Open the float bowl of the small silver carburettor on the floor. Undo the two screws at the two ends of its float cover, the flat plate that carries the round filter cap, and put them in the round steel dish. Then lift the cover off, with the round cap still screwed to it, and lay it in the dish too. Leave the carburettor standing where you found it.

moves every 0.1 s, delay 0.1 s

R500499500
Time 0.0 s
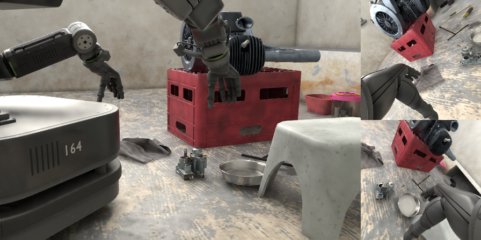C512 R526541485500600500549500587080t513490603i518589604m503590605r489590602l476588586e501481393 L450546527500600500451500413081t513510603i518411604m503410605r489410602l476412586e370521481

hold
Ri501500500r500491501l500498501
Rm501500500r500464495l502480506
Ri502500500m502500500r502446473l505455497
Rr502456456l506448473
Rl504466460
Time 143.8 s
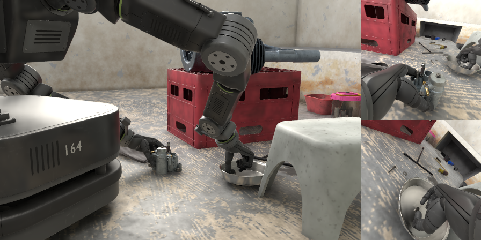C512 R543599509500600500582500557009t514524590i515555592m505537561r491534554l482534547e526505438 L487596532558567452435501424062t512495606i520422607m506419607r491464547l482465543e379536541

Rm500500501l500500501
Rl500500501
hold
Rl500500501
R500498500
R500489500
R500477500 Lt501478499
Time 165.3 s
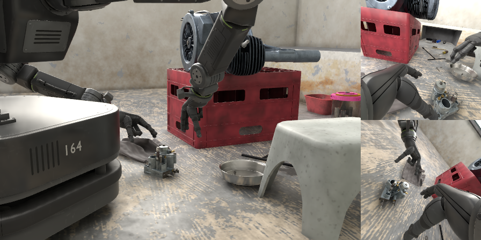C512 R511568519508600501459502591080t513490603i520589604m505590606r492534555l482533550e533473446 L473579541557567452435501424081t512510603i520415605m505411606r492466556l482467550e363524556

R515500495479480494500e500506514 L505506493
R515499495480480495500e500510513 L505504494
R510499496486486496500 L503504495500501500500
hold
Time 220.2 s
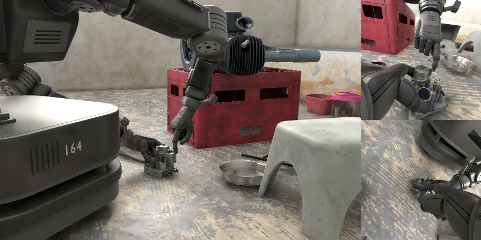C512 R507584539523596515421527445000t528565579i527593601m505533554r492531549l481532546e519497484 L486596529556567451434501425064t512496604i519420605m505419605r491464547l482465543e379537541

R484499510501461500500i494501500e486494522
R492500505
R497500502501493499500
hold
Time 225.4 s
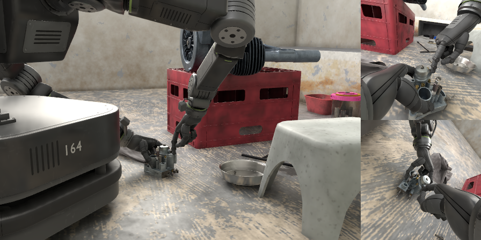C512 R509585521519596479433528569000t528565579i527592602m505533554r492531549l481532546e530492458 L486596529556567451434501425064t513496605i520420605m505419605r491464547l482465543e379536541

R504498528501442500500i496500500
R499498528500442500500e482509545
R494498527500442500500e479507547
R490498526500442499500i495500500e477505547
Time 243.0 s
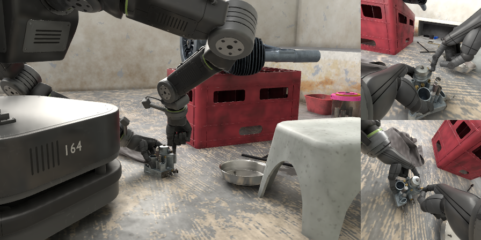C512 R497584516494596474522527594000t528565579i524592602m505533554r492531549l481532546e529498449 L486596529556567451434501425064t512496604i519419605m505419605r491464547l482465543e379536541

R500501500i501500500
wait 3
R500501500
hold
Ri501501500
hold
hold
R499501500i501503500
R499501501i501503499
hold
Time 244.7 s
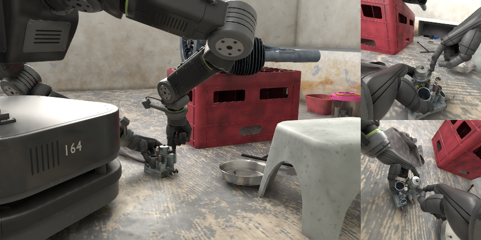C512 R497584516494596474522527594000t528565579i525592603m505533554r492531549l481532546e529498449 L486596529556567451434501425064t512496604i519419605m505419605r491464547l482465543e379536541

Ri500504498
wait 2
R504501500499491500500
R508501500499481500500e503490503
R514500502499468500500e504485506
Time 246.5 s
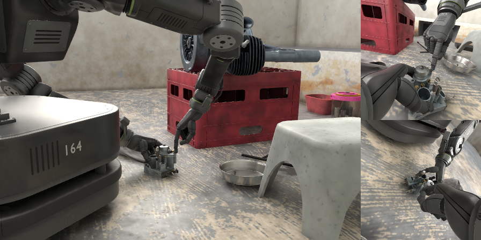C512 R511584531527596497404527510000t528565579i526591603m505533554r492531549l481532546e526495470 L486596529556567451434501425064t512496604i519419605m505419605r491464547l482465543e379536541

R490501521500450499500e479506539
R487501520500450499500i497507497 Lt503467495i501512502
R484501518501450499500
R481501515501450499500i496507497
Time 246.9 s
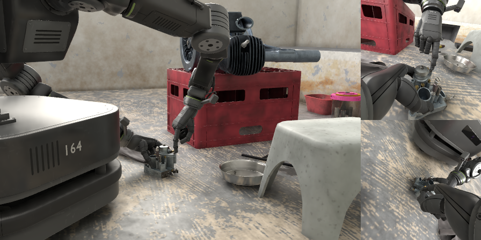C512 R508584538523596512415527455000t528565579i525591602m505533554r492531549l481532546e520496483 L486596529556567451434501425064t512496604i520419605m505419605r491464547l482465543e379536541

R480501512501453499500e482495528
R486501508500467499500e486492522
R492501504500482499500i498507497
hold
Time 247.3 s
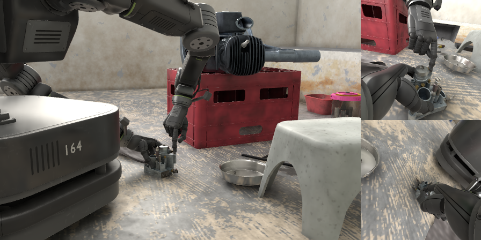C512 R503584542515596522446527420000t528565579i523593602m505533554r492531549l481532546e514496492 L486596529556567451434501425064t512496604i520419605m505419605r491464547l482465543e379536541

hold
Ri499505497
R499500499501501500500
R500499499501504500500i499505498
R502497499501507500500
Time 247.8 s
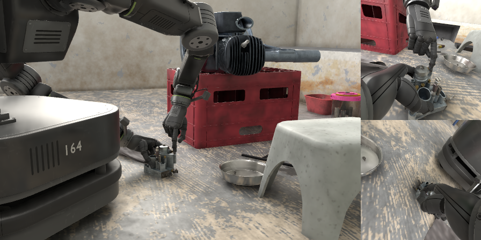C512 R503584543515596523449527418000t528565579i523593601m505533554r492531549l481532546e513495493 L486596529556567451434501425064t512496604i520419605m505419605r491464547l482465543e379536541

R503494498500510500500i500504498
R505492496500516500500i500504498
R512491491501534500500i500501500
R518493485501554500500i501497502e522494471
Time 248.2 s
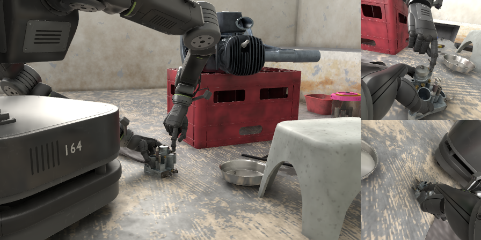C512 R504583542517596521441527424000t528565579i523597599m505533554r492531549l481532546e514494491 L486596529556567451434501425064t512496604i520419605m505419605r491464547l482465543e379536541

R520496478500568500500i501495502e527493458
R517498473500574500500i501496502e528491452 Lt504467495i499512501
R511500469500575500500e526490449
R505499467500575500500e523485448
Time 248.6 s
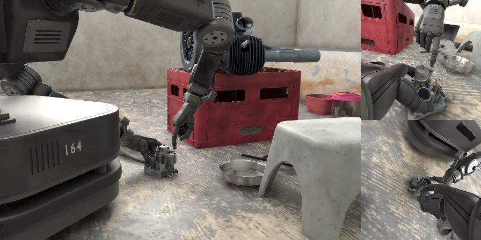C512 R510581535528596506406528480000t528565579i524593601m505533554r492531549l481532546e523492479 L486596529556567451434501425064t512496604i520419605m505419605r491464547l482465543e379536541

R497499469501572501500e518482454
R491499470501569501500e514482459
R484499474501566502500e509496462
R479499477501564502500e505513457
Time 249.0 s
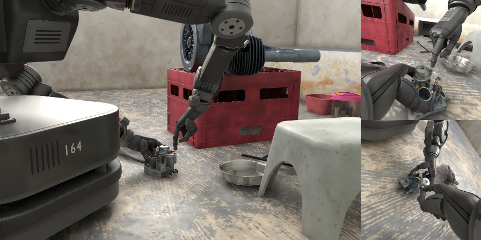C512 R510581524524596483424529558000t528565579i525593602m505533554r492531549l481532546e530486463 L486596529556567451434501425064t513496605i520419605m505419605r491464547l482465543e379536541

R476499482501564501500e500528457
R475499487501567500500e496532468
R473499493501571499500
R470501499501574499500
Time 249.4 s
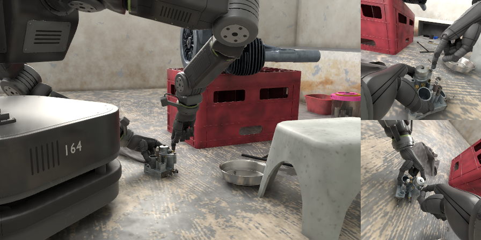C512 R502581516504596472484529594000t528565579i525593602m505533554r492531549l481532546e530492450 L486596529556567451434501425064t513496605i520419605m505419605r491464547l482465543e379536541

R471502503501568499500e490529518
R480502504501546499500e492519519
R490501503501523499500
hold
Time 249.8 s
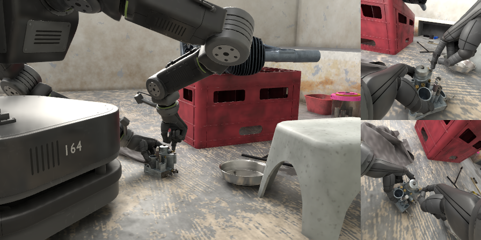C512 R492582517484596477555528579000t528565579i525593602m505533554r492531549l481532546e528502452 L486596529556567451434501425064t513496605i520419605m505419605r491464547l482465543e379536541

hold
R500499500
R500500500
R501501499500499500500
R502503499500498500500
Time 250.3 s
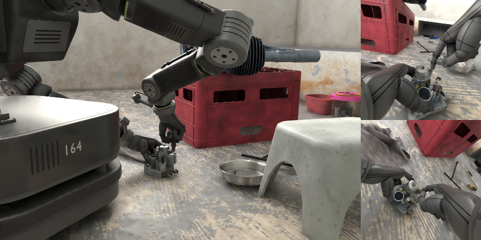C512 R491582517483596479560527575000t528565579i525593602m505533554r492531549l481532546e527502453 L486596529556567451434501425064t513496605i520419605m505419605r491464547l482465543e379536541

R502505499
R501505500
hold
R500501501
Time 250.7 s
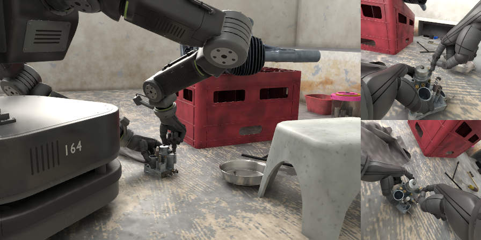C512 R492583517483596478559527576000t528565579i525593602m505533554r492531549l481532546e527503453 L486596529556567451434501425064t513496605i520419605m505419605r491464547l482465543e379536541

R501500502
hold
R501501501
R500501500i500501499
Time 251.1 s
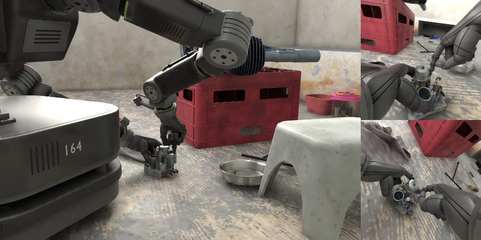C512 R492584517483596478559527576000t528565579i524591603m505533554r492531549l481532546e527503453 L486596529556567451434501425064t513496605i520419605m505419605r491464547l482465543e379536541

hold
R499501499i500502499
Lt501466495
hold
Ri500502499
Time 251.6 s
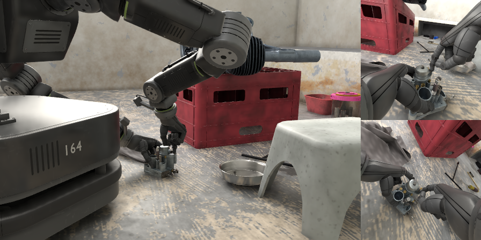C512 R492584517484596479558527577000t528565579i524592602m505533554r492531549l481532546e527503453 L486596529556567451434501425064t513496605i520419605m505419605r491464547l482465543e379536541

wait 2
R503500498499491500500i500501500
R507500497499481500500
R514500496499467500500
R519500496499458500500e508479490
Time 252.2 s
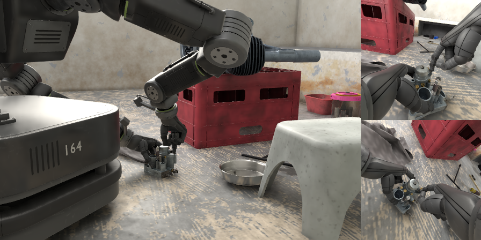C512 R493584517485596477552527581000t528565579i524592602m505533554r492531549l481532546e527502452 L486596529556567451434501425064t513495605i520419605m505419605r491464547l482465543e379536541

R522500499500451500500e508476495
R523500502500449500500
R522500506500448500500
R521500509499448500500
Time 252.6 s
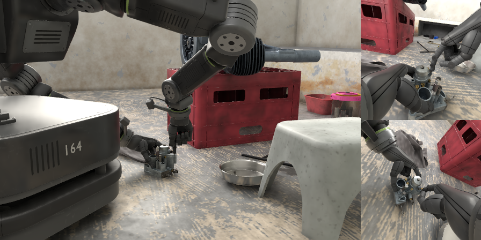C512 R500584516499596473504527596000t528565579i524592602m505533554r492531549l481532546e530495450 L486596529556567451434501425064t513495605i520419605m505419605r491464547l482465543e379536541

R520500513499448500500
R518501516499448500500
R515501519500447499500
R512501520500447499500
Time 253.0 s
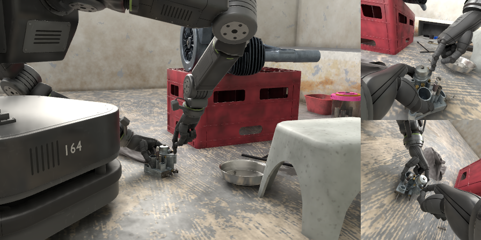C512 R507584520515596477448528581000t528565579i524591602m505533554r492531549l481532546e530490456 L486596529556567451434501425064t513495605i520419605m505419605r491464547l482465543e379536541

R508501522500447500500i500503499
R505501522499448500500
R501500523499448500500e485511539
R497500523500448499500e483508541
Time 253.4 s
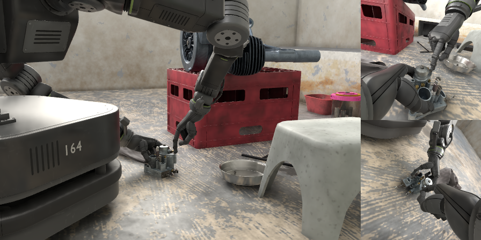C512 R511584527525596490411527536000t528565579i525591602m505533554r492531549l481532546e528493466 L486596529556567451434501425064t513495605i520419605m505419605r491464547l482465543e379536541

R494500523500447499500i499504499e481507541
R491500522500447499500e479506540
R487501521500447499500e477506539
R484501519500448499500e477504536
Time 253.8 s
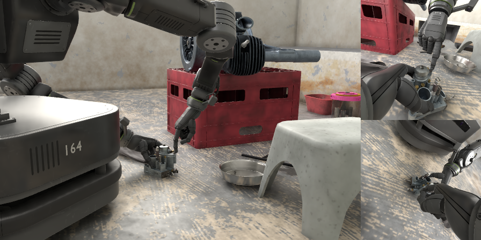C512 R510584535526596506406527478000t528565579i525591603m505533554r492531549l481532546e522496479 L486596529556567451434501425064t512496605i520419605m505419605r491464547l482465543e379537541

R481501516501448499500i499505498e479502531
R480501513501451499500e481496529
R485501508501465499500e487494520
R491501504500481499500e491495514
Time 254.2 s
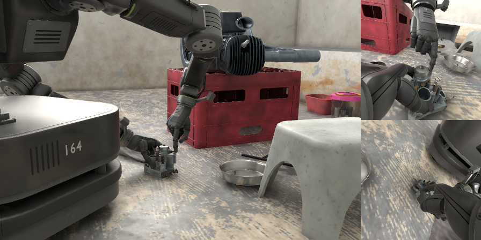C512 R505584541518596520436527428000t528565579i525591603m505533554r492531549l481532546e515496490 L486596529556567451434501425064t512496605i520419605m505419605r491464547l482465543e379536541

Ri498505498
hold
Ri498505497
R499501499501501500500
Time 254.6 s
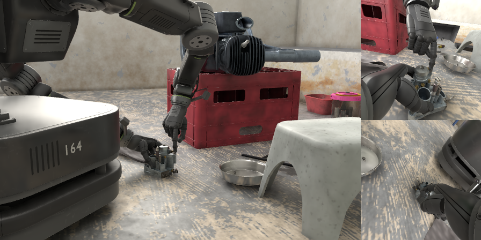C512 R503584543515596523449527418000t528565579i525592602m505533554r492531549l481532546e513495493 L486596529556567451434501425064t512495604i520419605m505419605r491464547l482465543e379536541

R500499499501503500500
R502497498501507500500i498504499
R503494498501510500500i498505498
R506492496501516500500i499504499
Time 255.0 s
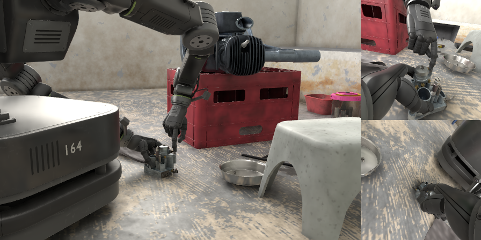C512 R503584542515596523447527420000t528565579i524593601m505533554r492531549l481532546e513494492 L486596529556567451434501425064t512495604i520419605m505419605r491464547l482465543e379536541

R512492492500534500500i500501500
R518494485500554500500i501497502e521495471
R520496478500568500500i501496502e526494461
R517497473500574500500i501496501e528490452
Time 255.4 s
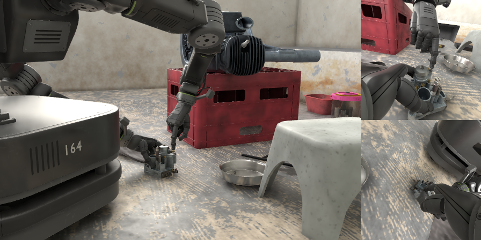C512 R506581540522596516423528443000t528565579i523596601m505533554r492531549l481532546e518493487 L486596529556567451434501425064t512495604i520419605m505419605r491464547l482465543e379536541

R511499469500575500500e527489447
R505499467501575500500e524486447
R497499469501572501500e518484455
R491499471501569501500e513484461
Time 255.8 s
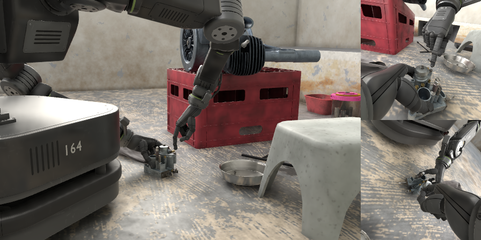C512 R511581529528596493407529522000t528565579i524592602m505533554r492531549l481532546e527489470 L486596529556567451434501425064t512495604i520419605m505419605r491464547l482465543e379536542

R484499474501566502500e509494461 Lt504467495
R479500477501564501500e505513457
R476499482501564501500e500529457
R475499487501567500500
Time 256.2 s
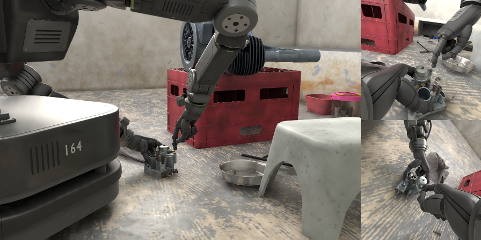C512 R507581519515596476450528582000t528565579i524592602m505533554r492531549l481532546e531487456 L486596529556567451434501425064t512495604i520419605m505419605r491464547l482465543e379536541

R473499492501571499500
R470500499501573499500
R471502504502568499500e490528518
R480501505502546499500
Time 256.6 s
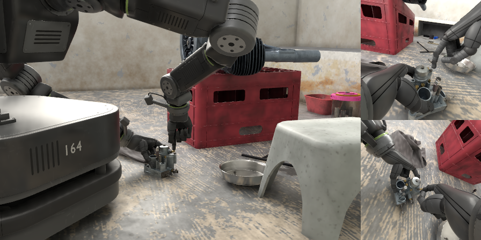C512 R497581516493596472525529593000t528565579i524592602m505533554r492531549l481532546e529498449 L486596529556567451434501425064t512495604i520419605m505419605r491464547l482465543e379536541

R490501503501523499500
hold
hold
hold
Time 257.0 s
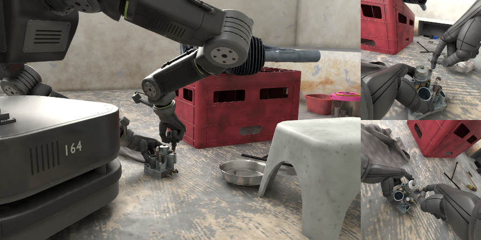C512 R492582517483596479560527576000t528565579i524592602m505533554r492531549l481532546e527502453 L486596529556567451434501425064t513495604i520419605m505419605r491464547l482465543e379536541

R501501500500499500500
R502503499500498500500
R501505499
R501505499
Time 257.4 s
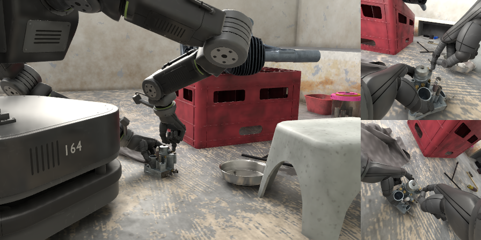C512 R492582517483596478559527576000t528565579i524592602m505533554r492531549l481532546e527502453 L486596529556567451434501425064t513495604i520419605m505419605r491464547l482465543e379536541

R500503500
R501501501
R501501502
hold
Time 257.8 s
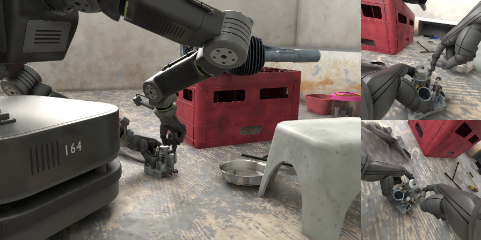C512 R492583517484596479558527577000t528565579i524591602m505533554r492531549l481532546e527503453 L486596529556567451434501425064t513495605i520419605m505419605r491464547l482465543e379536541

R500501501
Ri501501500
R499502499
hold
Ri501503499 Lt501467495
hold
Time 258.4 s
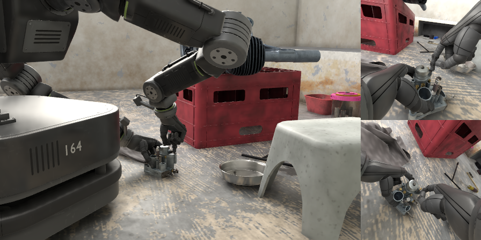C512 R492583517484596479559526577000t528565579i524591602m505533554r492531549l481532546e527503453 L486596529556567451434501425064t513495605i520419605m505419605r491464547l482465543e379536541

hold
R499498499i502503499
R499496499
R498495499499501501500i502503499
R498496499499503500500i499500500
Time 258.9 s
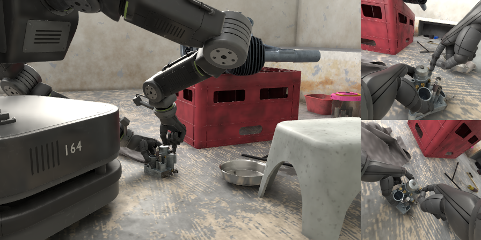C512 R492583517484596479558527577000t528565579i525593602m505533554r492531549l481532546e527503453 L486596529556567451434501425064t513495605i520419605m505419605r491464547l482465543e379536541

Ri499499500
hold
hold
hold
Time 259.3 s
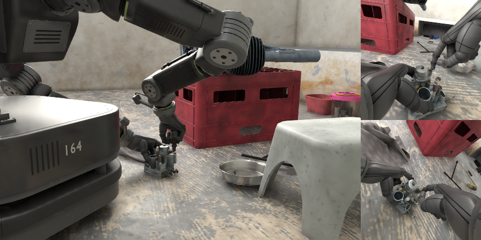C512 R492582517483596478560527575000t528565579i524593601m505533554r492531549l481532546e527503453 L486596529556567451434501425064t512495604i520419605m505419605r491464547l482465543e379536541

R499501500
R499503500
R500504500
R500503500
hold
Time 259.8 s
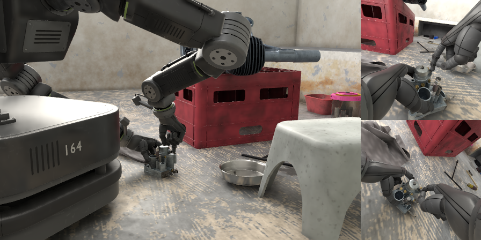C512 R492583517483596478560527575000t528565579i524593602m505533554r492531549l481532546e527503453 L486596529556567451434501425064t512495604i520419605m505419605r491464547l482465543e379536541

Ri500499501
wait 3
R500501500
hold
Ri500501500
Ri500501499
hold
Ri501502499
hold
hold
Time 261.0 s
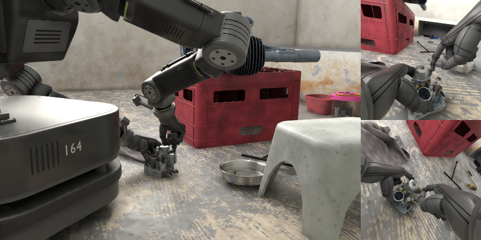C512 R492583517484596479561527575000t528565579i524592602m505533554r492531549l481532546e527503453 L486596529556567451434501425064t512495605i520419605m505419605r491464547l482465543e379536541

R500501500
hold
hold
R500501501
hold
R500501501i500503499
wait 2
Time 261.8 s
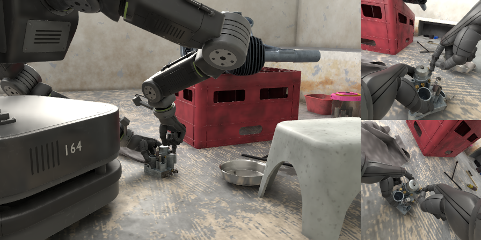C512 R492584517483596479560527575000t528565579i524592602m505533554r492531549l481532546e527504454 L486596529556567451434501425064t512495605i520419605m505419605r491464547l482465543e379536541

R500501500
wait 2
R503501498500491500500i501503498
R507501496500481500500
R514500495499467500500e507483490
R519500496499457500500i501502499e508479490
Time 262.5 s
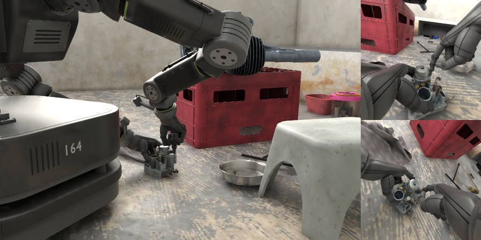C512 R493584517485596478554527580000t528565579i524592601m505533554r492531549l481532546e527503452 L486596529556567451434501425064t512495604i520419605m505419605r491464547l482465543e379536541

R523500499499450500500e508476495
R523500502499447501500e507476500
R523500506499447500500i500501500e505478510
R522500509500447500500e503480519
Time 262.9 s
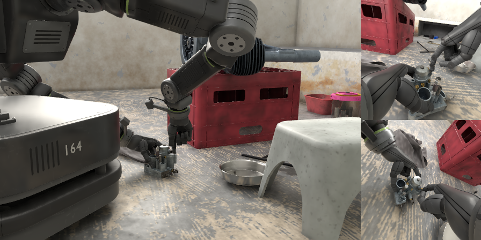C512 R500584516499596472505528596000t528565579i524592601m505533554r492531549l481532546e530495450 L486596529556567451434501425064t512495605i520419605m505419605r491464547l482465543e379536541

R520500513500447500500e501484524
R519500516500446500500
R516500519499446499500
R513500521500446499500i500502500
